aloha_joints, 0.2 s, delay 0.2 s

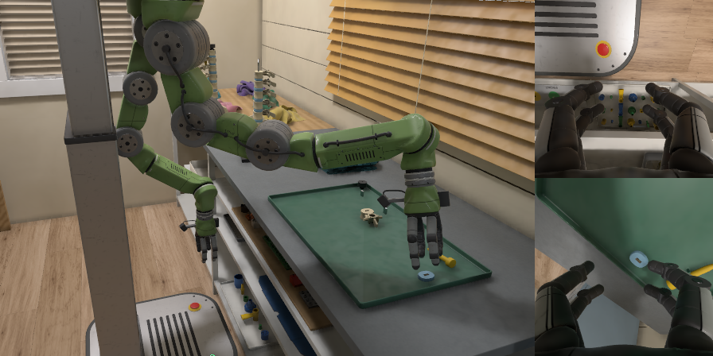R joints 33 14 50 41 123 113 62, 508 -573 813, -1 -39 -92, 71 65 -28, 74, tips 18 -49 147, 18 41 143, -18 37 139, -18 -38 141. L joints -4 -18 -12 86 162 65 76, 207 188 431, 0 0 -100, 0 100 0, 59, tips 18 38 146, 18 -38 147, -18 -38 146, -18 38 147. Torso joints 621. Base. Camera -92 -1198 1320, 33 86 -39, 94 -35 2
[-0.071, -0.313, -0.210, 1.496, 2.831, 1.142, 1.330, 0.47, 0.018, 0.038, 0.146, 0.018, -0.038, 0.147, -0.018, -0.038, 0.146, -0.018, 0.038, 0.147, 0.571, 0.243, 0.868, 0.722, 2.152, 1.973, 1.090, 0.58, 0.018, -0.049, 0.147, 0.018, 0.041, 0.143, -0.018, 0.037, 0.139, -0.018, -0.038, 0.141, 0.621, 0.000, 0.000, 0.000]

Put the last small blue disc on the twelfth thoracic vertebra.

[-0.071, -0.313, -0.210, 1.496, 2.831, 1.141, 1.330, 0.47, 0.018, 0.038, 0.146, 0.018, -0.038, 0.147, -0.018, -0.038, 0.147, -0.018, 0.038, 0.147, 0.597, 0.288, 0.917, 0.568, 2.245, 1.953, 0.622, 0.41, 0.018, -0.034, 0.134, 0.018, 0.032, 0.131, -0.018, 0.031, 0.131, -0.018, -0.031, 0.130, 0.621, 0.000, 0.000, 0.000]
